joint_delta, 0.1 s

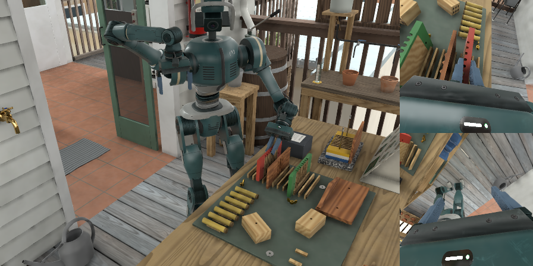R joints -10 128 33 112 -49 92 -143, 351 -300 400, 0 0 -100, 0 -100 0, 110. L joints 28 19 -27 100 -127 68 -26, 534 46 125, 42 -67 -62, -85 -53 0, 15. Torso joints 439. Base. Camera 1640 -691 920, -82 31 -47, 37 93 -3

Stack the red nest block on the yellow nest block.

L546506507534512554550485
